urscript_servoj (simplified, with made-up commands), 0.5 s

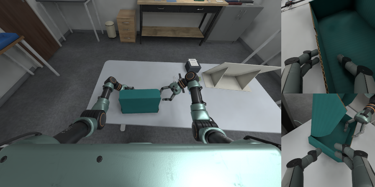R joints 21 13 79 59 -108 -32, 488 -166 126, -16 70 -70, 79 52 34, 31, tips 0 -25 145, 12 23 147, -12 24 147. L joints 31 -1 48 42 -83 -27, 561 64 26, -2 -68 -73, -94 27 -22, 44, tips 0 31 145, 12 -31 147, -12 -30 147. Torso joints 743. Base. Head 0 57. Camera 120 0 741, 54 0 -84, 0 -100 0
right: servoj([0.3700, 0.2254, 1.3732, 1.0301, -1.8907, -0.5499])
right: rq_move(192)
right: set_thumb([0.000, -0.025, 0.145])
right: set_index([0.012, 0.023, 0.147])
right: set_middle([-0.012, 0.024, 0.147])
left: servoj([0.5440, -0.0250, 0.8435, 0.7385, -1.4505, -0.4681])
left: rq_move(165)
left: set_thumb([0.000, 0.031, 0.145])
left: set_index([0.012, -0.031, 0.147])
left: set_middle([-0.012, -0.030, 0.147])
set_torso([0.743])
set_base([0.000, 0.000, 0.0000])
set_head([-0.0013, 1.0005])

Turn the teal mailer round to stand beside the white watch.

right: servoj([0.3975, 0.1295, 1.4077, 0.7626, -1.9234, -0.8727])
right: rq_move(191)
right: set_index([0.012, 0.024, 0.147])
left: servoj([0.5354, -0.0284, 0.8268, 0.7410, -1.4181, -0.4901])
left: rq_move(156)
left: set_thumb([0.000, 0.036, 0.147])
left: set_index([0.012, -0.030, 0.147])
set_base([0.000, 0.000, -0.0004])
